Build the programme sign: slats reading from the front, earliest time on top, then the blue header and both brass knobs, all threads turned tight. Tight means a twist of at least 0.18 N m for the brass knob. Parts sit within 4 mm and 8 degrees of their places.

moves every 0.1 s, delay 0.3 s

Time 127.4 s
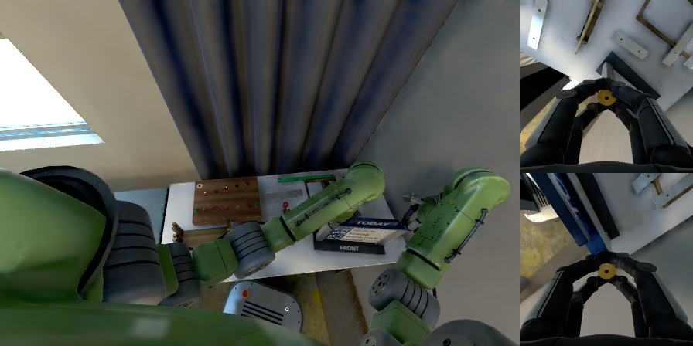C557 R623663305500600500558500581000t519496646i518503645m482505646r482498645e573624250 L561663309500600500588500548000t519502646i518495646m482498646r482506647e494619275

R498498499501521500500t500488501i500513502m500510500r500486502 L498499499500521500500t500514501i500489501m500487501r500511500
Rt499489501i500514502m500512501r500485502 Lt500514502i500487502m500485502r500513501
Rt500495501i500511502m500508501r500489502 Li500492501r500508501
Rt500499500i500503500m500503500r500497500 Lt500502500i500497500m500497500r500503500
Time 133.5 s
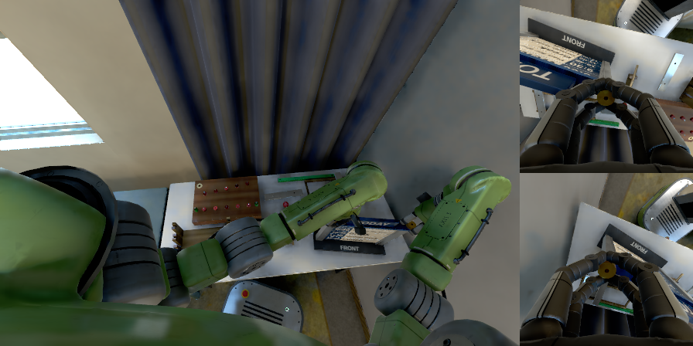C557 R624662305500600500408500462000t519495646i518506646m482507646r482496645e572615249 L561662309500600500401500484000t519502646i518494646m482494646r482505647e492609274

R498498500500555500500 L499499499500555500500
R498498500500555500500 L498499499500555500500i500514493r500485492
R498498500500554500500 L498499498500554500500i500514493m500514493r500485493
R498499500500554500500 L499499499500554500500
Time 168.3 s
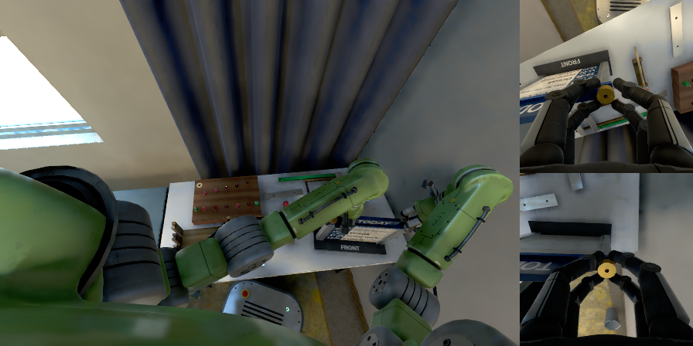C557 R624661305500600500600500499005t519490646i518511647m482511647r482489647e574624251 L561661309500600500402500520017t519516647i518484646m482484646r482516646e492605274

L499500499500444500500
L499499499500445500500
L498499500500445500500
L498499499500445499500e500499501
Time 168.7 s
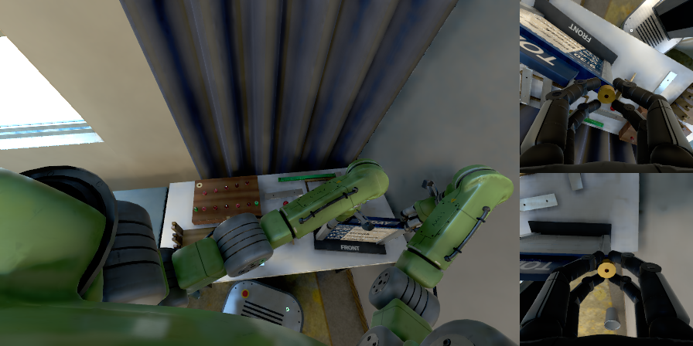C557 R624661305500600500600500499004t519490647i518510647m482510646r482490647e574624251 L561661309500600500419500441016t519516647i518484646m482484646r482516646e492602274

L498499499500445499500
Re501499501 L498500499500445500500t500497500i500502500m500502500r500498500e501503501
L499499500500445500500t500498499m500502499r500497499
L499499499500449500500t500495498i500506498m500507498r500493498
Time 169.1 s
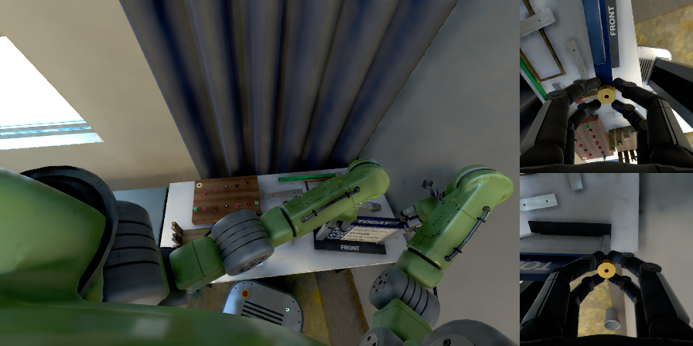C557 R623661305500600500600500499004t519490647i518510647m482510646r482490646e574624251 L561660309500600500489500401016t519516647i518484646m482484646r482516646e492599274

L499499499500470500500t500496500i500503500m500504500r500496500
L499500499500493500500i500503501
Lt500498501i500502501m500502501r500498501
Lt500496501i500504501m500503501r500497501
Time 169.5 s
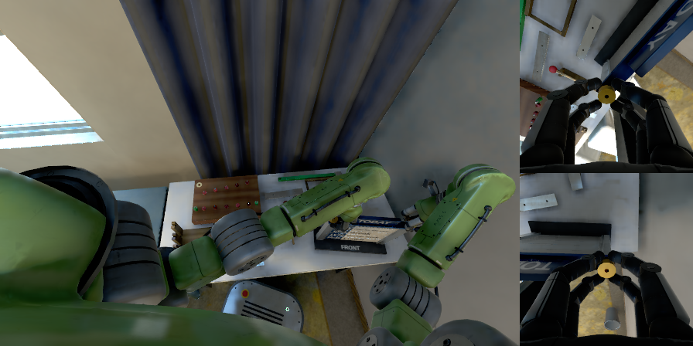C557 R624660305500600500600500499004t519490647i518510647m482510646r482490646e574623251 L561660309500600500563500423011t519513646i518486646m482487646r482513646e492597274

Lt500496500i500505500m500504500r500496500
Lt500495500i500505500m500504500r500495500
L498499500500504500500t500499499i500502499m500501499r500499499
L498499500500519500500t500495498i500506497m500506497r500494497
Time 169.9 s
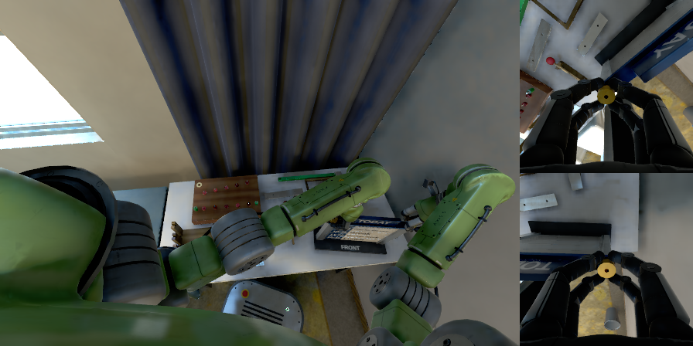C557 R624660305500600500600500499004t519490647i518510647m482510646r482490646e574623251 L561660309500600500568500427004t519509647i518490647m482490646r482510646e492597274

L498499499500535499500i500507497m500507497r500494497
L499499499500543499500
L499500499500544500500t500495498i500507497m500506498r500493498
L499499499500544500500i500508497m500507498r500492497
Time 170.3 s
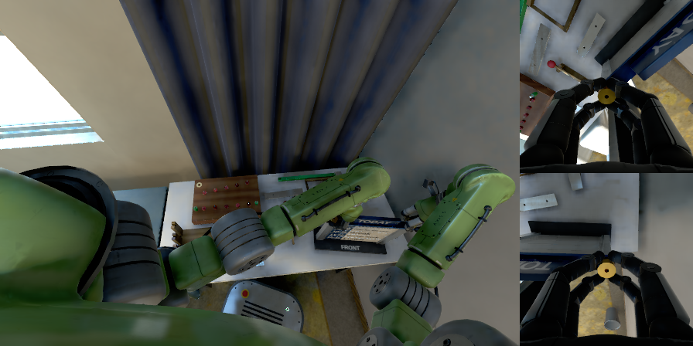C557 R624660305500600500600500499004t519490647i518510647m482510646r482490646e574623251 L561660309500600500559500419000t519506646i518493646m482493646r482507646e492597274

L498499499500541500500t500495498i500509496m500507497
L498500500500526500500
Lt500496498i500508497m500505498r500493497
L499499499t500497499i500506498m500504499r500494498
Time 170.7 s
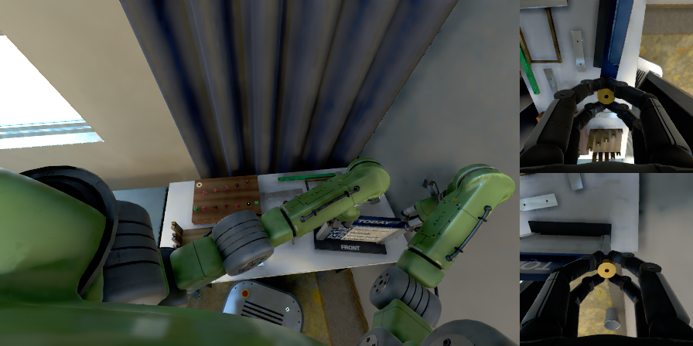C557 R624660305500600500600500499004t519490647i518510647m482510646r482490646e574623251 L561660309500600500498500400000t519505646i518493646m482495646r482507646e492600274

L499499499500500500500
L498500499500504500500m500504498
L498500499500522499500
L499500499500541499500i500507497
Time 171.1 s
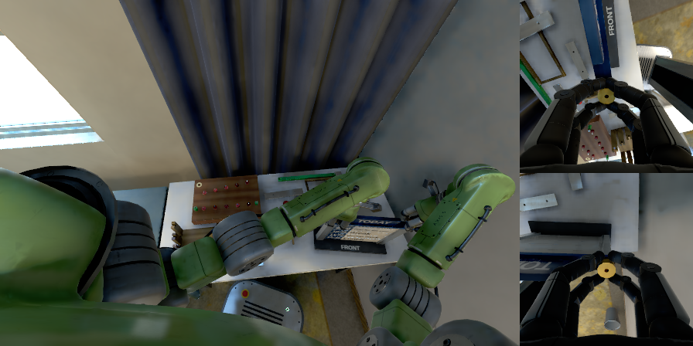C557 R623660305500600500600500499004t519490647i518510647m482510646r482490646e574623251 L561660309500600500475500403000t519505646i518493647m482495646r482507646e492601274

L499500499501550500500
L498499499501549500500t499496498m500505498r500493497
L499499499500531500500
hold
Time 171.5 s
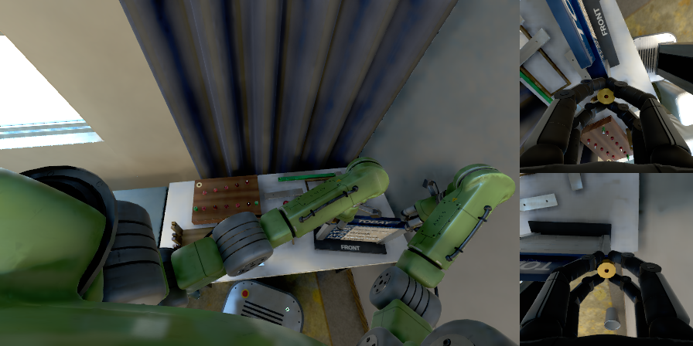C557 R624660305500600500600500499004t519490647i518510647m482510646r482490646e574623251 L561660309501600499446500416000t519505646i518492647m482495646r482507646e492602274

L499499500500502500500i500508497
Li500509497m500505498r500492497
Lt500496498i500510496m500506497r500491496
Rt500497500i500503500m500503500r500497500
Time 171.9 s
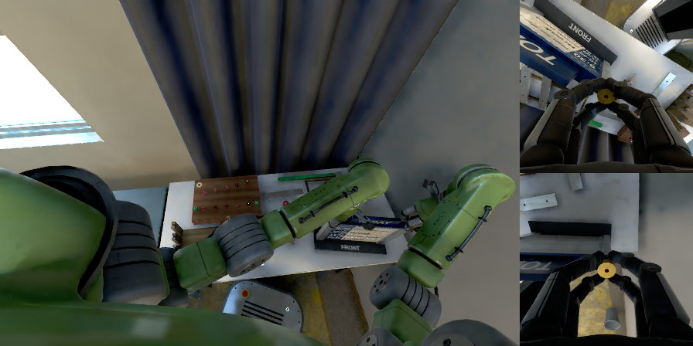C557 R624660305500600500600500499004t519490647i518510647m482510646r482490646e574623251 L561660309500600500414500449000t519504646i518492647m482495646r482507647e492604274

Rt500494500i500506500m500506500r500494500 Lt500499499i500505497m500502498r500495497
Lt499506500i500498499m500494500r500503499
Lt499511501i500492500m500489501r500508500
hold
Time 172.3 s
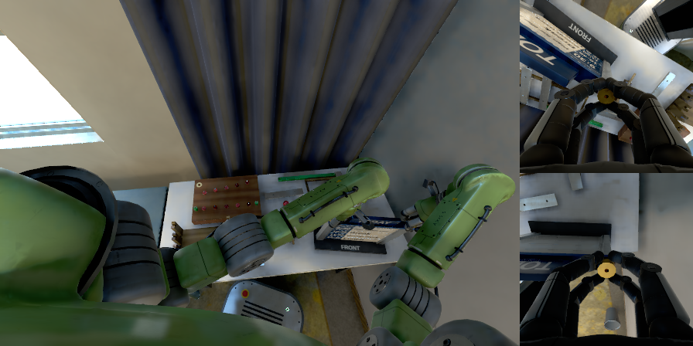C557 R624660305500600500600500499006t519489647i518511647m482511646r482489646e574623251 L561660309500600500414500449000t519505646i518492647m482496646r482507646e492604274

L498499499t500508501i500493501m500491502r500507501
Lt500503500m500496501
Lt500501500m500499500r500501500
hold
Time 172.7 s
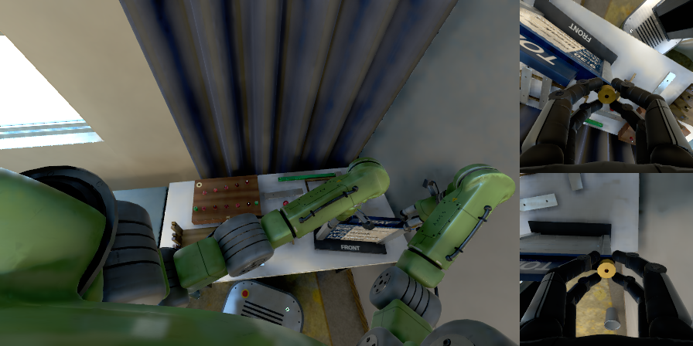C557 R624660305500600500600500499016t519484647i518516647m482516646r482484647e574623251 L561660309500600500414500449013t518515647i518486647m482486646r482514646e492604274

Lt500499500
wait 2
R499498500500477500500 Lt500498500i500502500m500501500r500499500
R499498500500454500500 Lt500494498i500508497m500507498r500493498
R498499499500446500500 Lt500497500i500503500m500502500r500498500
R498499499500446500500 Lt500496500i500505500m500504500r500496500
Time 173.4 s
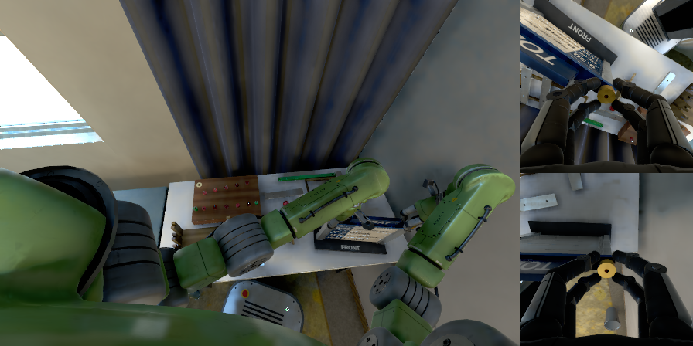C557 R624660305500600500600500503016t519484647i518516647m482516646r482484647e574623251 L561660309500600500414500449016t518516647i518484647m482484647r482516646e492604274

R499499499500445500500 Lt500501500i500499500m500500501r500500501
R499499499500445500500 Lt500493497i500511496m500511496r500489496
R499499499500446500500 Lt500498500i500501500m500501500r500499500
R499499500500445500500 Lt500497499i500505498m500505498r500495498
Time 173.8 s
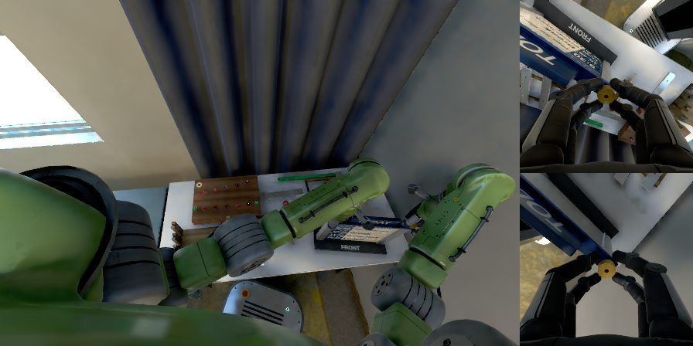C557 R624660305500600500567500574016t519484647i518516647m482516646r482484647e574620251 L561660309500600500414500449006t518511647i518489647m482488646r482512646e492604274

R498499499500445500500 Lt500493497i500511495m500510495r500490495
R498499499500445500500e498488498 Lt500490495i500515493m500514493r500486493e502508501
R499499499500445500500
R499499500500446500500 Lt500491496i500513494m500514494r500487495
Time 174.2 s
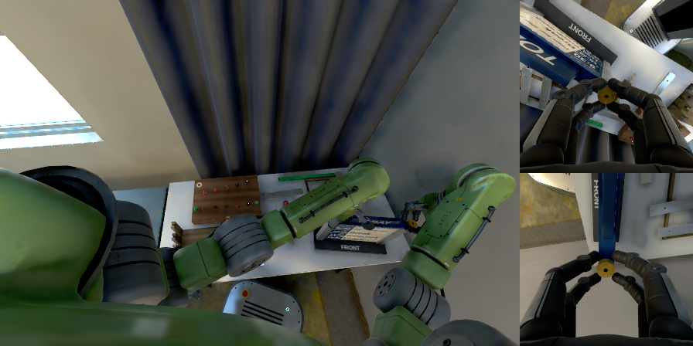C557 R624660305500600500492500600016t519484647i518516647m482516646r482484647e573617250 L561660309500600500414500449001t518509646i518492645m482492645r482508645e492604274

R498499499500446500500
R498499499500445500500 Lt500502501i500498501m500499501r500502502
R497500499500445500500 Lt500496499i500505498m500506498r500495498
R498499499500445499500 Lt500491496i500511495m500512494r500489494
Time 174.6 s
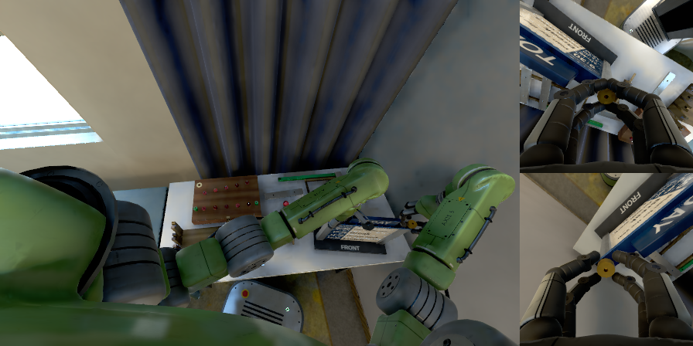C557 R624660305500600500421500562015t519484647i518516647m482516646r482484647e572612249 L561660309500600500414500449000t518507645i518495644m482494644r482505644e492606274

R499498499501445499500 Lt500492497i500510496m500511495r500490495
R499499499500445500500 Lt500494498i500508497m500509496r500493497
R498500499500445500500 Lt500496498i500505498m500507497r500495498
R498500499500445500500m500502501 Lt500497499i500503499m500505499r500497499
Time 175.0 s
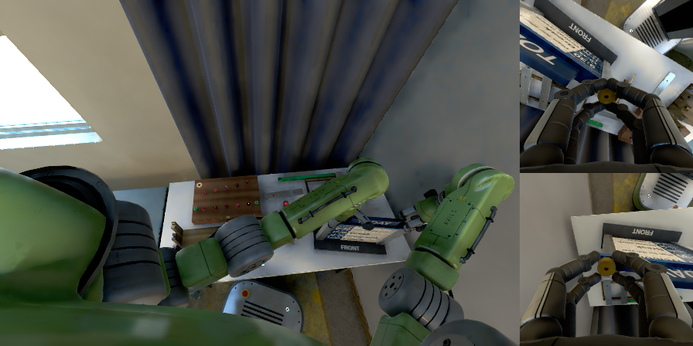C557 R624660305500600500401500484015t519484647i518516647m482516646r482484647e572609249 L561660309500600500414500449000t519507645i518495644m482493645r482505644e492606274

R498499499500445500500 Lt500498500i500501500m500502500r500499500
R499498500500445500500
R499499499500446499500 Lt500499499i500501500r500499500
R499499499500446499500 Lt500499499i500499500m500502499r500499500
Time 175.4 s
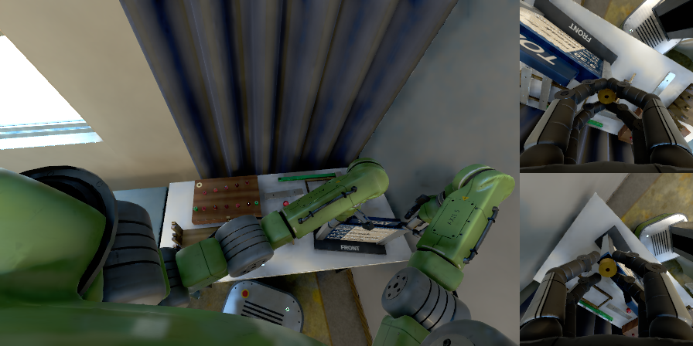C557 R624660305500600500445500417016t519484647i518516647m482516646r482484647e572605248 L561660309500600500414500449000t519508646i518495645m482493645r482506645e492606274

R499499499500445500500 Lm500501499r500501500
R499499499500445500500t500503500i500497500m500497500r500503500 Lt500499500
R498499500500445500500t500503499i500496499m500495499r500504499 Li500498500m500500501
R498499500500450500500t500507497i500489496m500488496r500511496 Lt500500501i500498501m500500501r500501501
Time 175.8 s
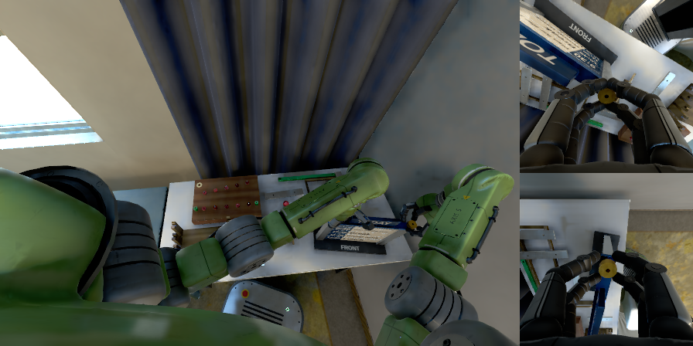C557 R624660305500600500523500403016t519484647i518516647m482516647r482484647e571602248 L561660309500600500414500449000t519508646i518494645m482493646r482506645e493606274

R499499499500471500500t500504500i500496500m500496500r500504500 Lt500499500i500500501
R499499499500493500500i500497501m500501501r500499501
R499498500501502500500t500501502i500500502r500495502
Rt500503501i500497501r500496501
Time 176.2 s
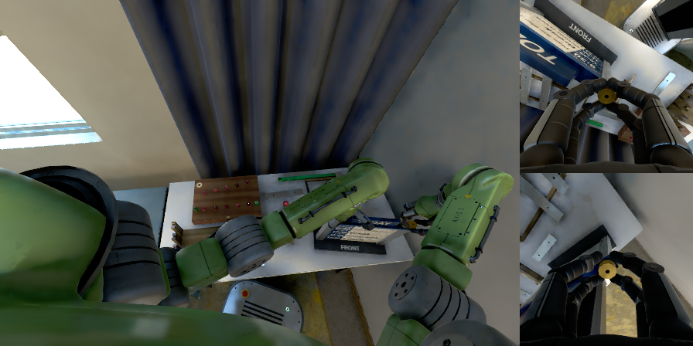C557 R624660305500600500583500444004t519489645i518510645m482510646r482490645e571599248 L561660309500600500414500449000t519508647i518493645m482492647r482507645e493606274

R499499499500501500500t500504500i500496500m500502500
Rt500502499i500498499m500498499r500501499
R498499499500504500500t500507497i500489495m500487495r500512496e501506501 Lt500500499i500498500m500500499r500502500e500499500
R498499500500523500500t500513493i500481490m500478490r500521491
